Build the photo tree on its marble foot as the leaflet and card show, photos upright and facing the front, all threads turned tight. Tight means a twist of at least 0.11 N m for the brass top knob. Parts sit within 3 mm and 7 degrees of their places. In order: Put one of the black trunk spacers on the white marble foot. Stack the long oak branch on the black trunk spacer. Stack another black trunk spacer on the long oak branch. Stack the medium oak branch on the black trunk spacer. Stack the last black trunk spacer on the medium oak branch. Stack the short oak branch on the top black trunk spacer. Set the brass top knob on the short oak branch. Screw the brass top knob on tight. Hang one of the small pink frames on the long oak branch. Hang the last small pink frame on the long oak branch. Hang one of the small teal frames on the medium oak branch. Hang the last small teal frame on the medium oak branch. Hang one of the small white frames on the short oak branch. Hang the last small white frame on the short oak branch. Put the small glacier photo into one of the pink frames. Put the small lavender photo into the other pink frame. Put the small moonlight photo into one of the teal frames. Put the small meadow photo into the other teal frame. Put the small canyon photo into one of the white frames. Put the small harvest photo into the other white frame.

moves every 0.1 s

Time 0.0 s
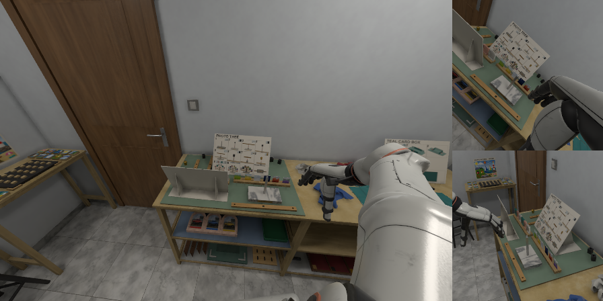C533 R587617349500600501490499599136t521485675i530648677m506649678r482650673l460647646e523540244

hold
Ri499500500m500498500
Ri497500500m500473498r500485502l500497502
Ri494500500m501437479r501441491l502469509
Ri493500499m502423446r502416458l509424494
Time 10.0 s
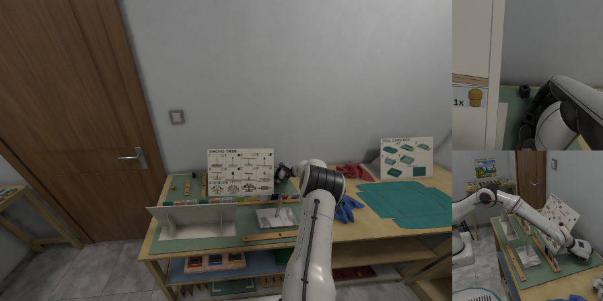C533 R589689451460591513531500595012t524542655i525589657m509562605r486557594l470555585e572581328

Rt500504500i501494500
Rt500501499i500497499
Rt501506497i501493496m500500497r500501496l501501497
R499497498t501511494i502489493m500500495r500500496l501501496
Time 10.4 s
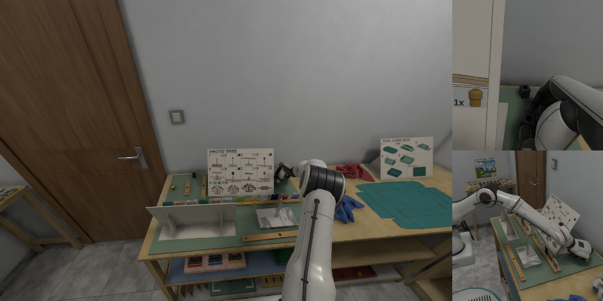C533 R589689451460591513531500595010t524543655i525586657m509562604r486557593l470556584e572581328

R501488496t501513495i502488494r500500496
R505477493500499500500t501514495i502487494m500500495r500500496l501501496
R513470484500498500500m500500496r500500496
R519468475500497500500m500500496r500501496l501501497
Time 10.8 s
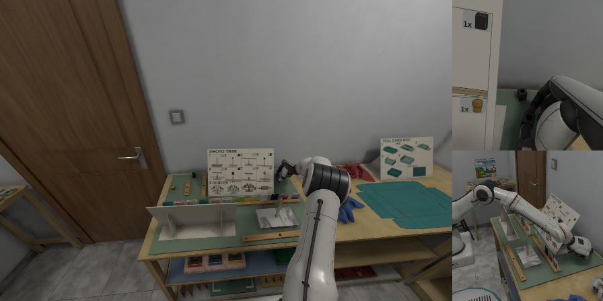C533 R591681447460591513529500596008t524544654i525586656m509562598r486557587l470557579e572576324

R523467470500495500500m500500496r500501496l500501497
R524467468499494500500m500500496r500501496l500501497
R525467468499494500500m500500496r499501496l500501497
R525466468499493501500m500501496r499501496l500501497
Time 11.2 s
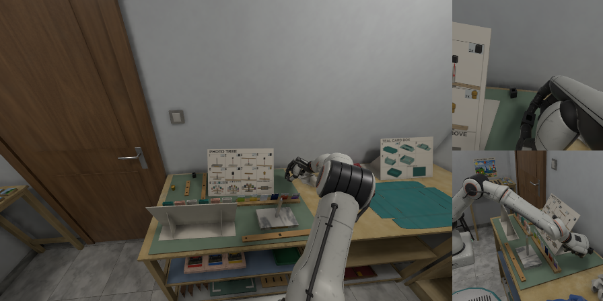C533 R602666434460591510523499597008t524544654i525586656m509562593r486558583l470558575e575567315

R525466467499493501500
R525466468499493501500t502513495m500502498r500502498
R525466467499493501500
R525467468499493500500
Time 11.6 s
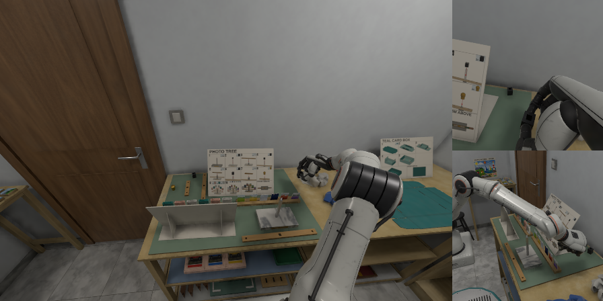C533 R612654422459591507514499599009t524544654i525586656m509564590r486560580l469559573e578563307

R524468469499493500500
R522470471499494501500
R519475475498496501500
R516478478499497501500
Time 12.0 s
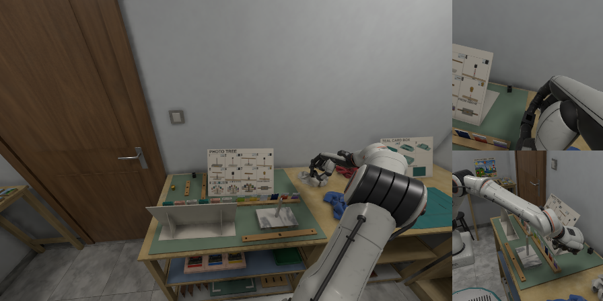C533 R623640408459591503506499600009t525544654i525586656m509564589r486560580l469559573e581561301

R512482483499497501500
R509486487
R504493493499499500500
R501497497
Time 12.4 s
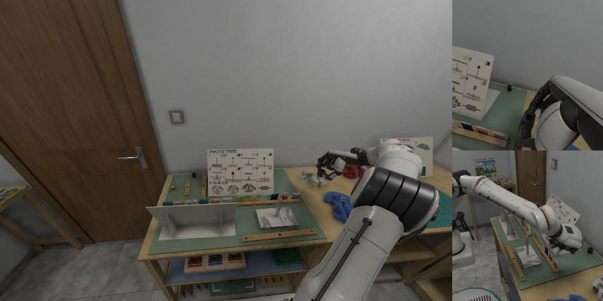C533 R627634403458591502503500600009t525544654i525586656m509564589r486560580l469559573e583561299

hold
hold
hold
B500506500
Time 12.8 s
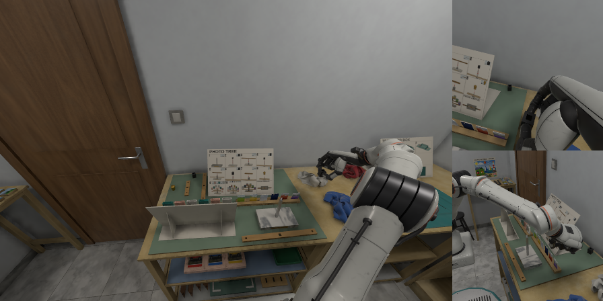C533 R627634403458591501503500600009t525544654i525586656m509564589r486560580l469559573e583561299

B500517500
B500530500
B500541500
B501550500
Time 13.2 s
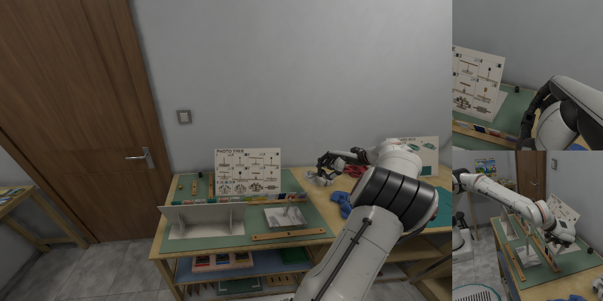C533 R627634403458591501503500600009t525544654i525586656m509564589r486560580l469559573e585561300

B501556500
B500560500
B500562500
R500499498 B501562500
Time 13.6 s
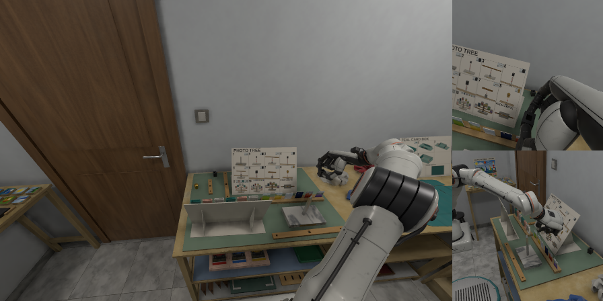C533 R627634403458591501503500600009t525544654i525586656m509564589r486560580l469559573e586561300

B501559500
B500554500
B500546500
B500537500
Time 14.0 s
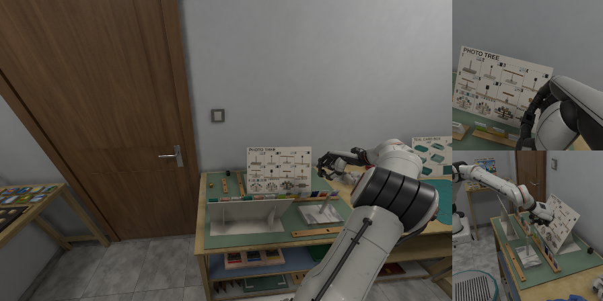C533 R628634403459591501503500600009t525544654i525586656m509564589r486560580l469559573e586561300

B501527500
B500516500
hold
hold
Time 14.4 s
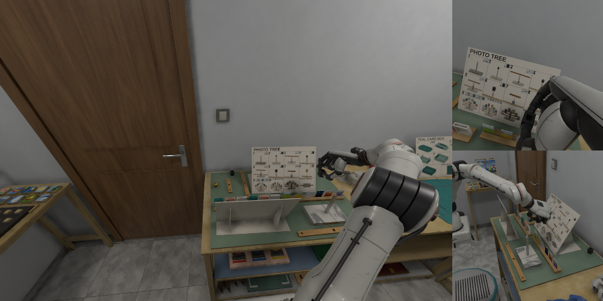C533 R628634403459591501503500600009t525544654i525586656m509564589r486560580l469559573e583561299

hold
hold
hold
R505500490500499500500
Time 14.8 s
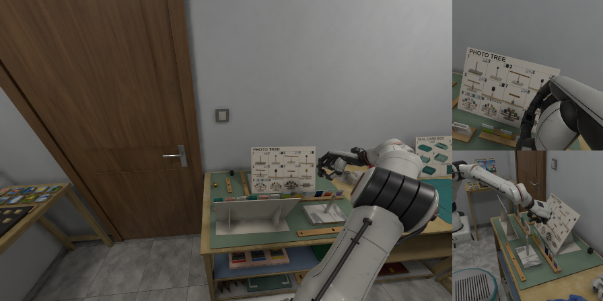C533 R628634402458591501503500600009t525544654i525586656m509564589r486560580l469559573e583561299

R513501481500497500500
R519502474500496500500
R522503469500494500500
R524506466500493501500
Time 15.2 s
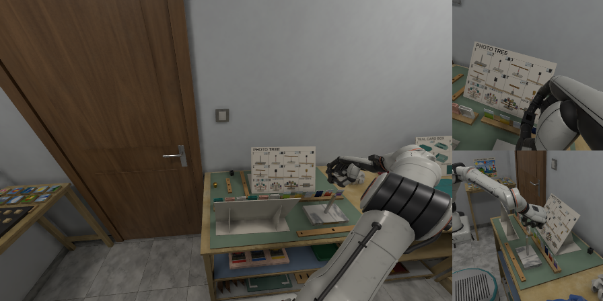C533 R637636391459591498496500600009t525544654i525586656m509564589r486560580l469559573e588563297

R523508468500494501500
R517513476
R509514486500498500500
R502510494
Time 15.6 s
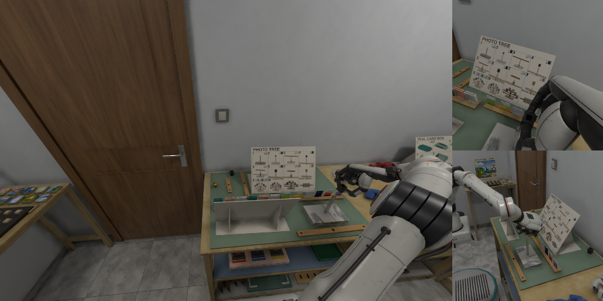C533 R643641382458591497491499600009t525544654i525586656m509564589r486560580l469559573e593566295

hold
R499499499499500500500
hold
R498499500
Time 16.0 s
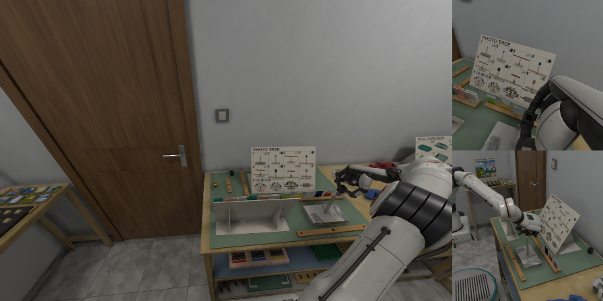C533 R644642382458591496491500600009t525544654i525586656m509564589r486560580l469559573e594567295

R493501500
R488503500499500499500
R488506500
R490508500
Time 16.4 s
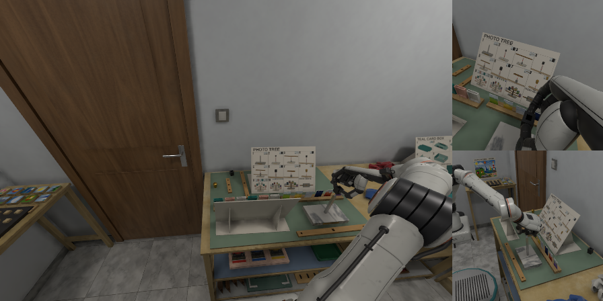C533 R640644382459591495491501600009t525544654i525586656m509564589r486560580l469559573e591564295

R495509499
R498509499
R499508499
R499506499
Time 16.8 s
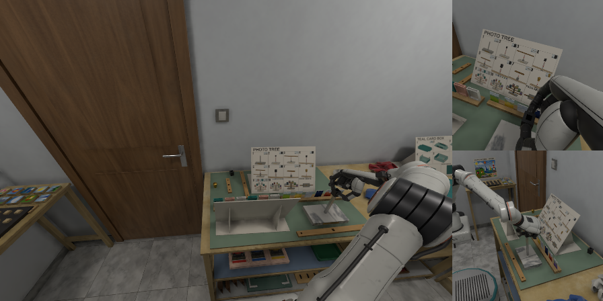C533 R639648382459591495491501600009t525544654i525586656m509564589r486560580l469559573e591565295

R499504499
R499504499
R499503499
R499504499
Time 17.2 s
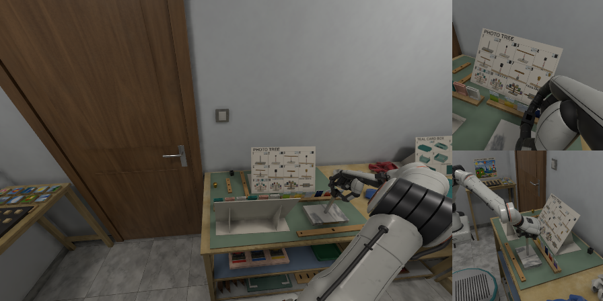C533 R639649382459591496491501600009t525544654i525586656m509564589r486560580l469559573e592565296

hold
R499504499
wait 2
R499502500
R498501500
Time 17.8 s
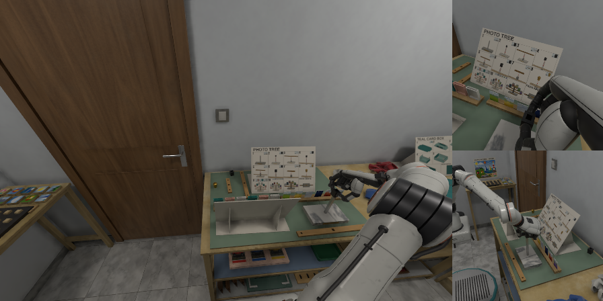C533 R639649382459591495491501600009t525544654i525586656m509564589r486560580l469559573e592565296

hold
R498500499
R498500498
hold
R499501498
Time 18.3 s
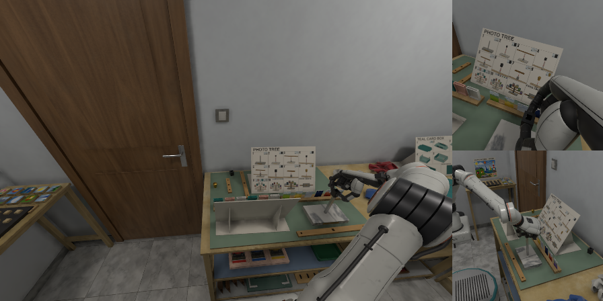C533 R639649382459591495491501600009t525544654i525586656m509564589r486560580l469559573e591565295

R500501498
R501501499
hold
R500501500t500512496r499501499
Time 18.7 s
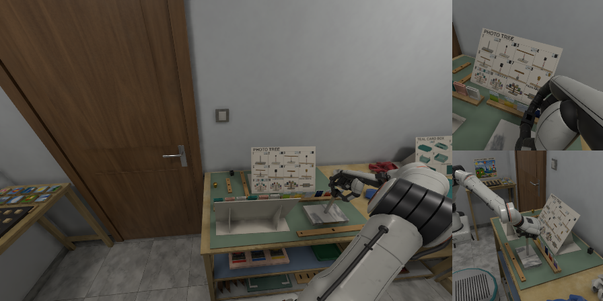C533 R639649382459591495491501600009t526544654i525586656m509564589r486560580l469559573e592565296

R499501500
R498501500
hold
R498502499
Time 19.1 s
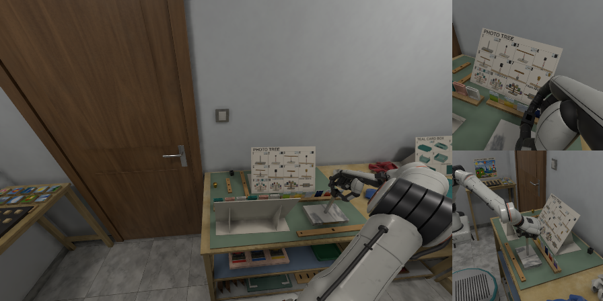C533 R639649382459591495491501600009t525544654i525586656m509564589r485561579l469559573e592565296

R498504498
hold
R499504499
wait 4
R499502499
R499501498
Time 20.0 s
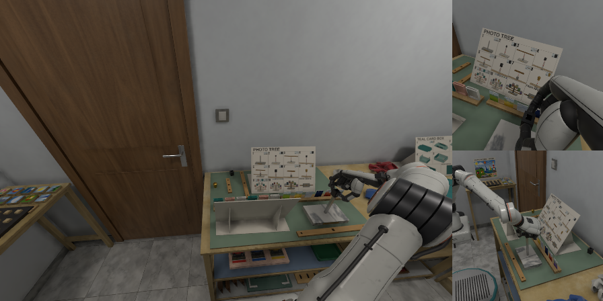C533 R639649382459591495491501600009t525544654i525586656m509564589r485561579l469559573e592565296

R499500498
R498499499
hold
R498499499
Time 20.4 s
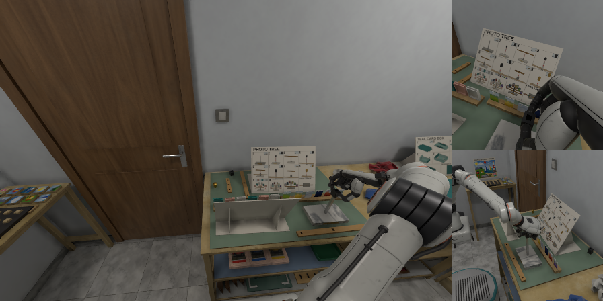C533 R639649382459591495491501600009t525544654i525586656m509564589r485561579l469559573e591565295

R499498500
R499498501
R499500501
hold
R499501500
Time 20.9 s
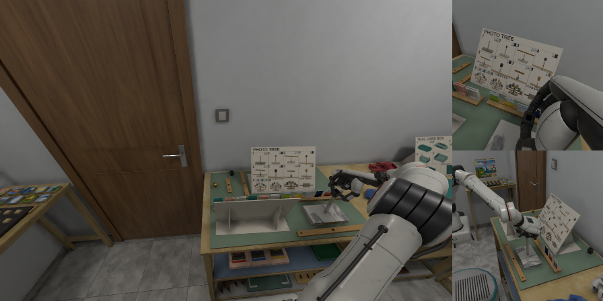C533 R639649383459591495491501600009t525544654i525586656m509564589r485561579l469559573e592565296

R499502499
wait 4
R500500500
hold
R500499500
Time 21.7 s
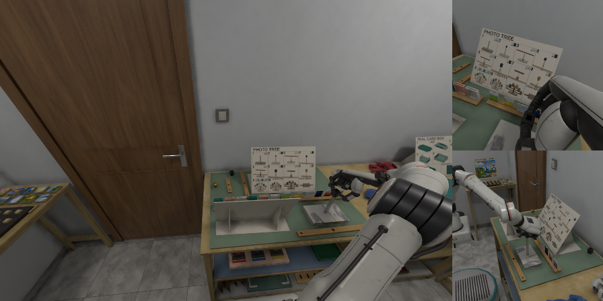C533 R639649382459591495491501600009t525544654i525585656m509564589r485561579l469559573e592565296

R501498499
R499498499
R498500499
hold
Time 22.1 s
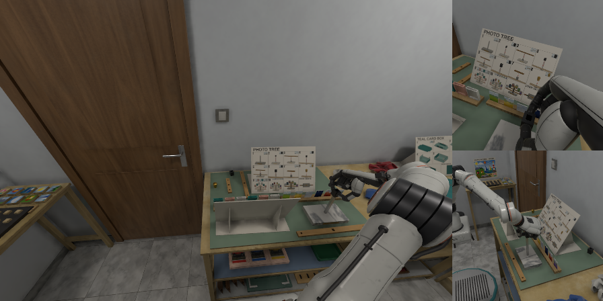C533 R639649382459591495491501600009t525544654i525586656m509564589r485561579l469559573e592565296

R499501499
hold
R499502499
R500501498
R500500497
R499500497
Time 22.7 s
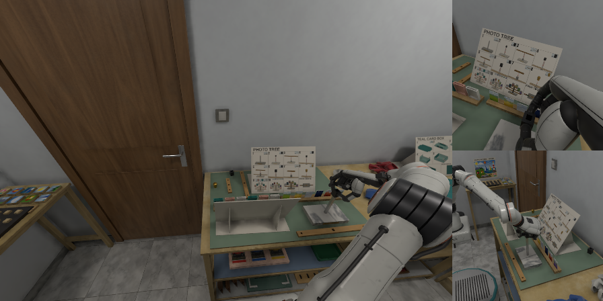C533 R639649382459591495491501600009t525544654i525586656m509564589r485561579l469559573e592565295

R498499497
R498497499
hold
R499499500
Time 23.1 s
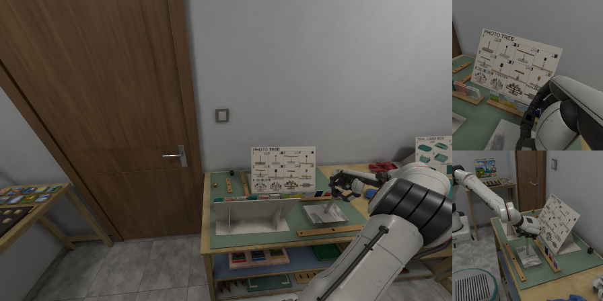C533 R639649382459591495491501600009t525544654i525586656m509564589r485561579l469559573e591565295

R499501500
R499501499
R499501499
R499501500
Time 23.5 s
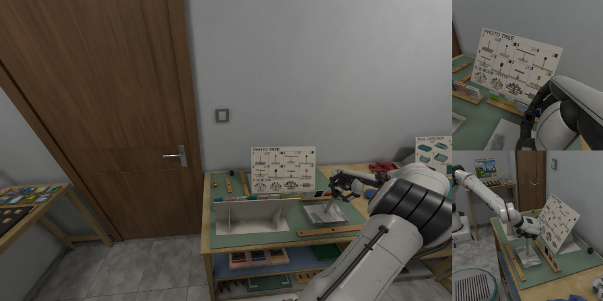C533 R639650382459591495491501600009t525544654i525586656m509564589r485561579l469559573e592565295

R499501500
R499502500
R499502499
hold
